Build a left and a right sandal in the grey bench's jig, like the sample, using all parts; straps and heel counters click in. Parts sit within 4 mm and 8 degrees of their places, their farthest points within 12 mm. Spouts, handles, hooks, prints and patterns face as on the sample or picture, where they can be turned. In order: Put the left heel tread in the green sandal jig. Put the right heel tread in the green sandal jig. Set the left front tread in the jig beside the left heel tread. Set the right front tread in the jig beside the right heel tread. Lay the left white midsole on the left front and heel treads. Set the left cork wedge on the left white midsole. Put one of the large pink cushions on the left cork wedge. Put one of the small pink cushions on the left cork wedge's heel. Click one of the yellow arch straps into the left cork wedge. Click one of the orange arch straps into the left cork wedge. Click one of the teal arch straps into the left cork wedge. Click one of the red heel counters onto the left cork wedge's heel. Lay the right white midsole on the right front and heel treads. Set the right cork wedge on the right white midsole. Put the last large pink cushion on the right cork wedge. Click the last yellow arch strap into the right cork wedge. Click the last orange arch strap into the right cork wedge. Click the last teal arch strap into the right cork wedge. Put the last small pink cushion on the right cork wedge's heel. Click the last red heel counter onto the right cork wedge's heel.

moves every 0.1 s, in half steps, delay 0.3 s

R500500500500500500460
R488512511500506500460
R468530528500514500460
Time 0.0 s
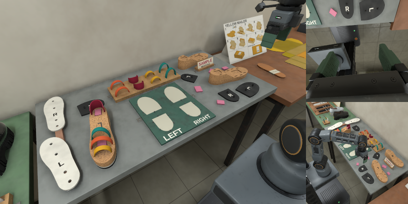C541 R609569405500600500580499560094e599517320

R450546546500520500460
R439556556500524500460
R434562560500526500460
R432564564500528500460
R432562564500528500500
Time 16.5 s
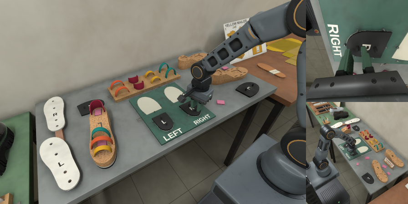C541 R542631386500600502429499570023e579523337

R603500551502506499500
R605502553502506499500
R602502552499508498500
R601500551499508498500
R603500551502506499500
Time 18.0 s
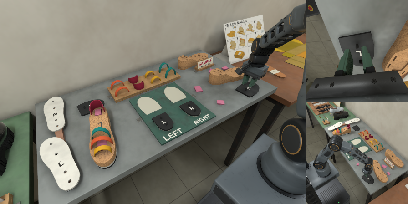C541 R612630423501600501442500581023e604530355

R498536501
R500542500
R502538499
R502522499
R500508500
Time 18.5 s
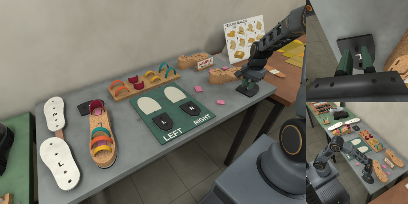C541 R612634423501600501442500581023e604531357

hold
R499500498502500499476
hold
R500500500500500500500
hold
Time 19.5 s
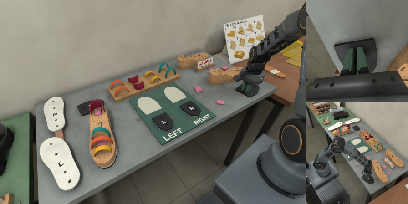C541 R612638423501600501442500581007e604533359

hold
R489478498500496500500
R472456495500490500500
R443442487500482500500
R418442482500474500500
R406442479500468500500
R403442479500466500500
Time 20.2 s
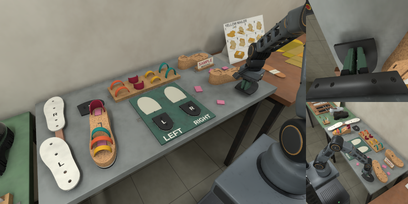C541 R608632422501600501438500578007e603531356

R400450478498466501500
R395464477498466501500
R389482476500464500500
R389498476500462500500
R389510476500462500500
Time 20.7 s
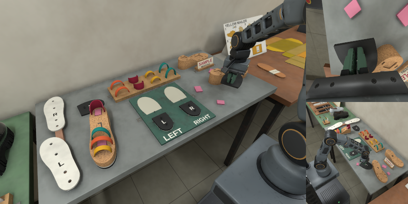C541 R583618416501600501418500557007e594524345

R389516476498464501500
R388516475498464501500
R388516475500462500500
R386516476501462502500
R389516476500462503500
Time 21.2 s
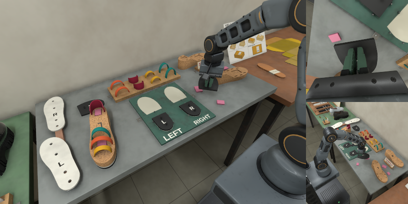C541 R551619408501600501403501523007e583525343

R389518476498462501500
R389518476500462500500
R389518476501464502500
R388520477501462502500
R390524478500464500500
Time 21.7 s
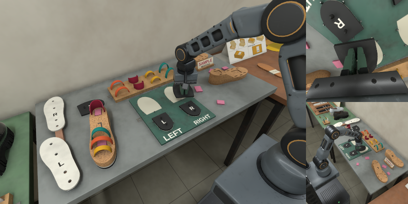C541 R522624401501600502401501488007e569530346

R392524477500464500500
R406520479500468503500
R428516485500476503500
R460510492500486500500
R486504498
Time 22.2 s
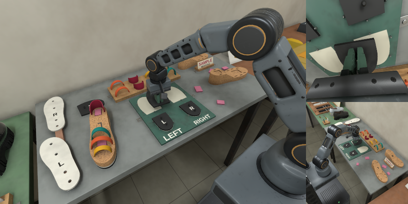C541 R496629395500600502409501459007e556539347

hold
hold
hold
hold
R500510500501498502500
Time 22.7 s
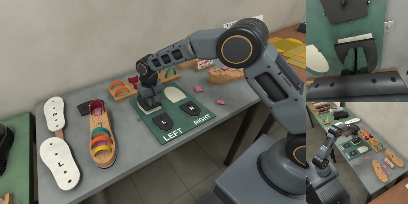C541 R488630393500600502413501451007e550544348

R500520500500494500500
R500526500
R500526503
R500516500501500502500
hold
hold
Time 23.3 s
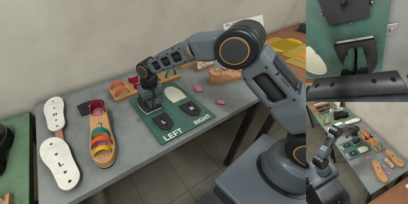C541 R488634393500600502414501449007e549545348

hold
R501502502500500500512
hold
hold
hold
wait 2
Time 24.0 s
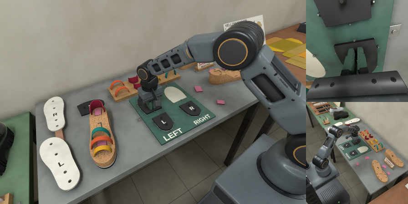C541 R489636393500600502414500449007e549545349

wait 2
R499496498
R500486500e500486500
R500470500e498470501
R500456500e500458500
R500448500e502454499
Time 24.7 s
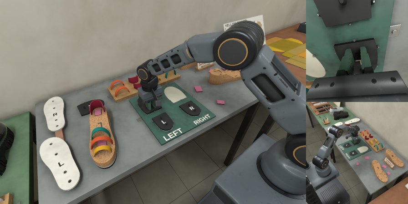C541 R488636393499600502414501449019e549545349

R500450500e502456499
R500454500e500458500
R500458500e500460500
R500460500e500460500
R500462500e498460501
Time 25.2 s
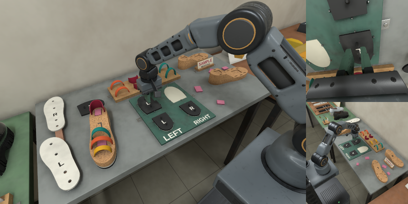C541 R489622393499600502414500449019e549533348

R500458500e498458501
R500458500e498458501
R500458500e500458500
R500464500e498460501
R500476500e497468502
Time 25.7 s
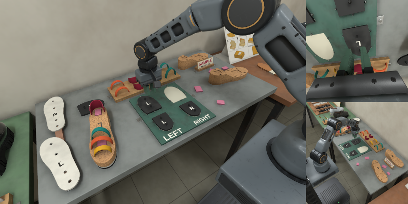C541 R488612393499600502414500449019e549524348

hold
hold
hold
hold
hold
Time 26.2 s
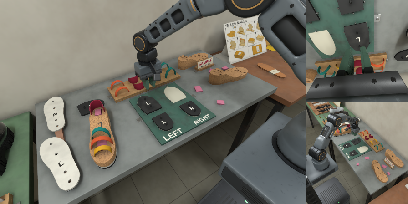C541 R488606393499600502414501449019e549516349

B500500501
B503500507
B509500519
B515500533
B520501545
R499500498 B524501555
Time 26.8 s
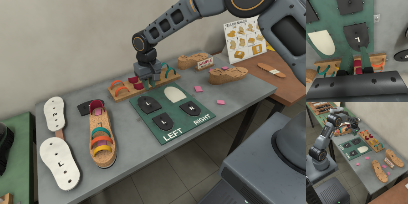C541 R487606392499600502415500448019e549515349

B528502564
R499500498 B531502569
B534502575
B535503577
B536503579
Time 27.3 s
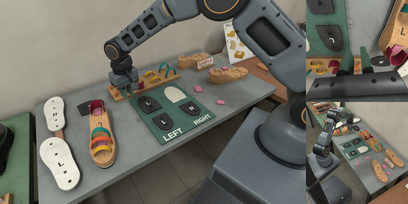C541 R463606377499600502426500433019e534515346

R499500498 B535503576
B533502571
B530502567
B527502559
R501498502 B523502551
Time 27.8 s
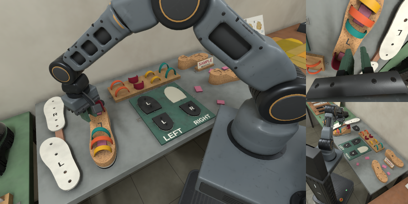C541 R434606346499600501448501414019e511515337

B518501539
B512501526
B507501514
R501500504
hold
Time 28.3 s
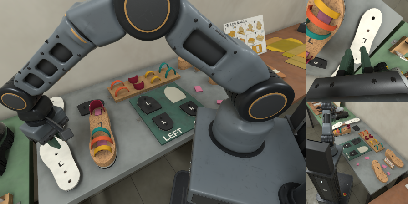C541 R420606321498600501466501406019e495515325

hold
hold
hold
R501500522500518500504 B500500500
R502500543500538500500
R502500560500554500500
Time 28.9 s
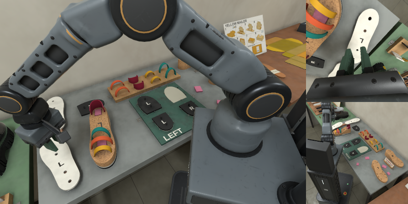C541 R419606321498600501467501406019e494516325

R500500569500562500500
R500500572500564500500
R500500572500566500500
R501498570500564500500
R501498570500564500500
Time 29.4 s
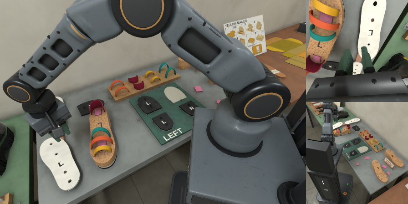C541 R419606334499600501431500427023e494516332

R501500570500564500500
R500500569500564500500
R501500570500566500500
R501500570500564500500
R501500570500564500500
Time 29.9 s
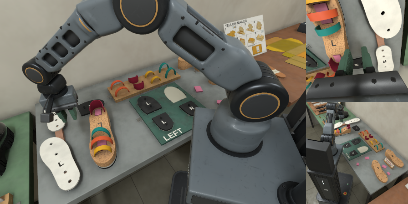C541 R419606353500600501402500479023e494518341

R499500570500564500500
R500500572500564500500
R501504570500564500500
R501522570500564500500
R500544569500564500500
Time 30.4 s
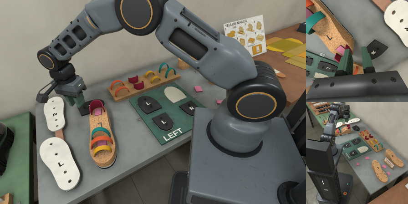C541 R419606370500600501405500532023e493521348

R500558572500564500500
R500564572502564499500
R501564570502566499500
R502562568501564502500
R500552559501552502500
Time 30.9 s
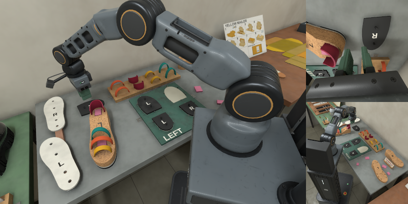C541 R419614389501600500440500580023e490532358

R500540544501540502500
R500524524500524500500
hold
hold
hold
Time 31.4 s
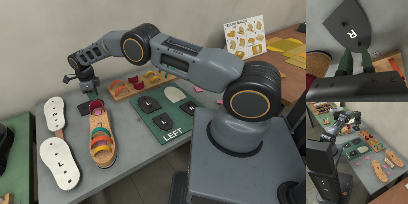C541 R419629405501600500487500599023e488550367

hold
R498518501
R498536501501500502500
R500544500
R500536500
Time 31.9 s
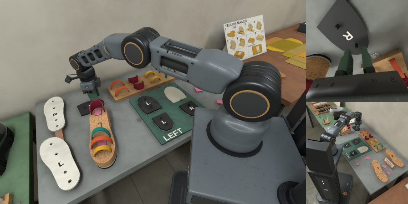C541 R419630406501600500491500600023e488552367

R500522500500502500500
hold
hold
R500500500500500500477
hold
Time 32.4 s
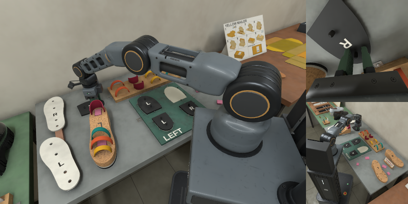C541 R418638406500600500492500600023e488558368

hold
hold
hold
hold
hold
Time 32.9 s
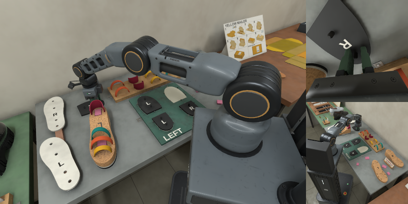C541 R419638406500600500492500600011e488558368

hold
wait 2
R511476502500494500500
R525452504500488500500
R549430509500478500500
R569426514500470500500
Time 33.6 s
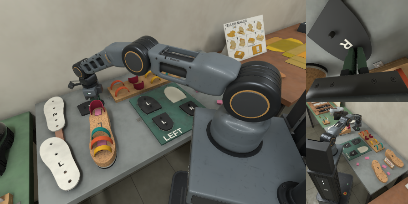C541 R419638406500600500491500600007e488558368

R583430516500464500500
R592444518500460500500
R598468520500456500500
R605488523499454498500
R610498522500452497500
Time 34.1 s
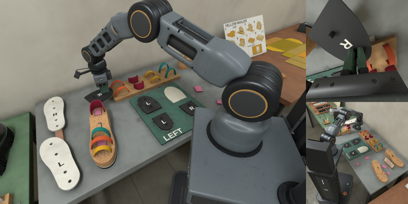C541 R435621410500600501467499594007e496533368

R608498520502452499500
R607498522500452500500
R610500522499452498500
R608506523499452498500
R607512522500452500500
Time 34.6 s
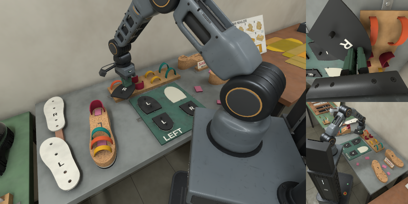C541 R463619416500600502430499572007e510517370

R604522521500454500500
R604530521502454499500
R601536521500454497500
R598536520499456498500
R586532517500462500500
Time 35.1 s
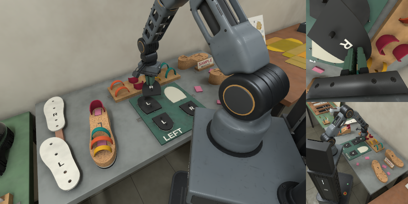C541 R491622422500600501407499536007e523510374

R568524513500470500500
R536512506502482499500
R511504502
R500500500
hold
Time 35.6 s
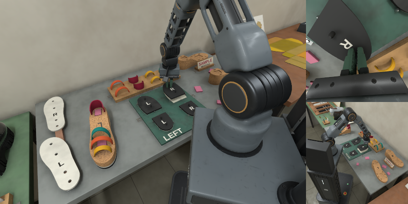C541 R513630427500600502400500502007e533511381

R500502500
R502510499
R502518499
R502526499
R500526500501498502500
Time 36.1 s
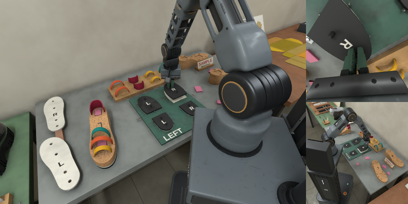C541 R514631427500600502400500501007e533512381

R500516500
R500504500500500500500
hold
hold
R500504500500500500512
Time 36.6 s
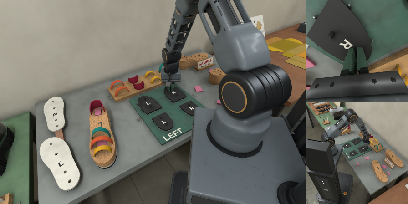C541 R514636427499600502400499500007e532515384

hold
hold
hold
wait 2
R498480497
R489458488500498500540
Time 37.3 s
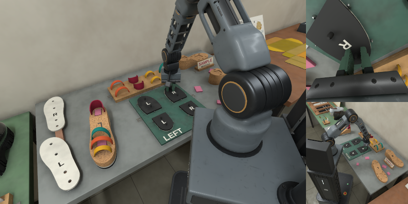C541 R514636427499600502400499501019e532515384

R466454463500492500540
R440466437500486500540
R424474422500484500540
R422474418500484500540
R423474417498484501540
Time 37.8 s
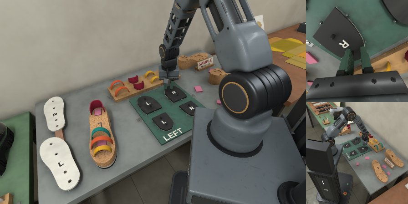C541 R509629422499600502400500497019e532510379

R423476417498484501540
R423478420499484498540
R423476420499484498540
R422476418498482501540
R420476417498482501540
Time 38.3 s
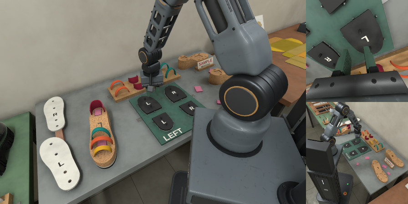C541 R489622400499600502402500482036e524503365

R419476418498484501532
R419476418498484501500
R422476418498484501500
R422476418498484501500
R422482418500484500500
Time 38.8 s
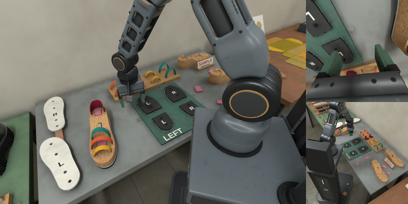C541 R469616378499600502406500467081e517501352

R419490418500482500500
R419496418497482500500
R420498417497484500500
R419500415498484501500
R419502415500484500500
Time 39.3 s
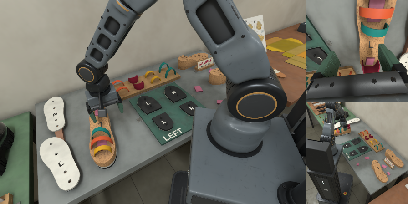C541 R448611355499600502412500453090e509503341

R423508420500484500500
R425516423498484501500
R431542429498484501500
R438564438498486501500
R449568450498490501500
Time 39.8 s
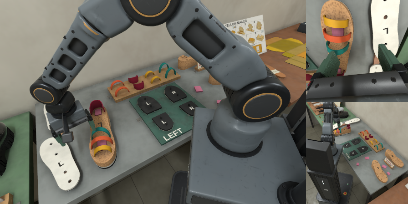C541 R426613331500600501421500439090e495514330

R462554461498492501500
R479530478
hold
hold
hold
